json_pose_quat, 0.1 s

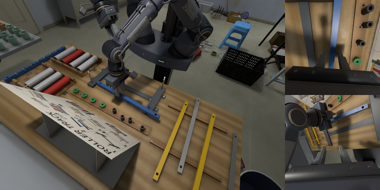R 418 -101 1049, 18 60 -78, -22 -75 -63, 37. L 543 -5 861, 0 6 -100, 100 -7 0, 32. Camera 878 279 1372, -57 -27 -77, -50 86 7
{"right": {"position": [0.418, -0.101, 1.049], "rotation": [0.329, -0.934, 0.133, -0.049], "gripper": 0.037}, "left": {"position": [0.543, -0.005, 0.861], "rotation": [0.021, -0.731, -0.682, -0.023], "gripper": 0.032}}

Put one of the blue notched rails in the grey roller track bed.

{"right": {"position": [0.418, -0.101, 1.048]}, "left": {"position": [0.543, -0.005, 0.853], "rotation": [0.021, -0.731, -0.682, -0.022]}}
